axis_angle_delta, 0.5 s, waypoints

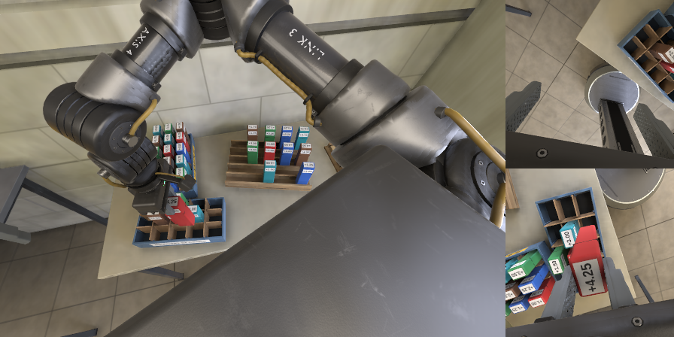R 385 24 1154, 0 0 -100, -86 51 0, 31. L 431 332 1237, 0 0 -100, 0 -100 0, 110. Base. Head -35 57. Camera 108 -37 1619, 44 -31 -84, -57 -82 0

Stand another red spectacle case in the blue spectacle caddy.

right position: 0.1 0.0 -11.9; rotation: 0.87 -0.50 -0.05 0.3; gripper: 2.5
left position: 0.0 -0.2 0.1; rotation: 1.00 -0.01 0.00 0.1
